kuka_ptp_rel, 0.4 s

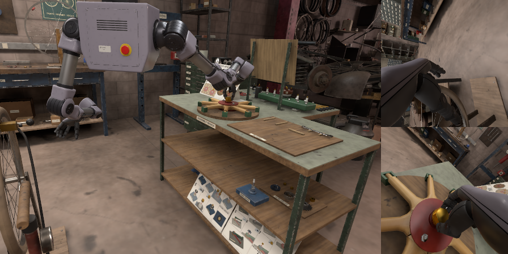R joints 38 37 66 63 -91 -61, 570 -485 896, 0 -1 -100, 62 78 -1, 32, tips 15 24 124, 23 71 125, 5 71 125, -12 41 57, -27 38 52. L joints -20 12 95 -24 -95 69, 189 446 668, -52 1 -85, -22 -97 12, 96, tips 15 12 123, 26 -105 124, 5 -106 125, -16 -106 122, -40 -102 103. Torso joints 433. Base. Camera -1030 -449 1232, 93 13 -33, 15 -99 4

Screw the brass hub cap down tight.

R: PTP_REL {A1 -13.54, A2 -2.05, A3 19.75, A4 -25.19, A5 13.06, A6 51.00}
R: GRIP(16.6)
R: SET_thumb({thumb_x 0.7, thumb_y 6.2, thumb_z -3.0})
R: SET_index({index_x 0.0, index_y -4.8, index_z -1.6})
R: SET_middle({middle_x 0.0, middle_y -3.4, middle_z -1.6})
R: SET_ring({ring_x -0.1, ring_y 0.8, ring_z -1.6})
R: SET_little({little_x -0.2, little_y 1.0, little_z -1.0})
L: PTP_REL {A1 0.04, A2 0.13, A3 -0.02, A4 0.10, A5 -0.01, A6 0.01}
